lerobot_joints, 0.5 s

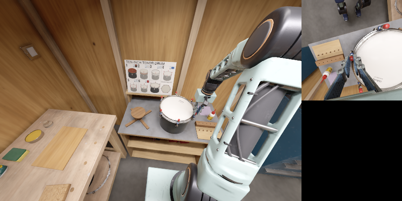R joints 20 26 5 109 -3 45 -14, 471 -128 251, 0 0 -100, 0 100 0, 13. Torso joints 431. Base. Camera 1 144 809, 70 7 -71, 11 -99 0
{"j1.pos": 20.0, "j2.pos": 25.9, "j3.pos": 4.6, "j4.pos": 109.1, "j5.pos": -2.7, "j6.pos": 45.3, "j7.pos": -13.8, "grip.pos": 9, "t1.pos": 430.7, "forward.pos": 0.0, "left.pos": 0.0, "turn_left.pos": 0.0}

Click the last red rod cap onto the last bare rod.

{"j1.pos": 20.1, "j2.pos": 25.9, "j3.pos": 4.6, "j4.pos": 108.8, "j5.pos": -2.7, "j6.pos": 45.6, "j7.pos": -13.8, "grip.pos": 22, "t1.pos": 431.1, "forward.pos": 0.0, "left.pos": 0.0, "turn_left.pos": 0.0}
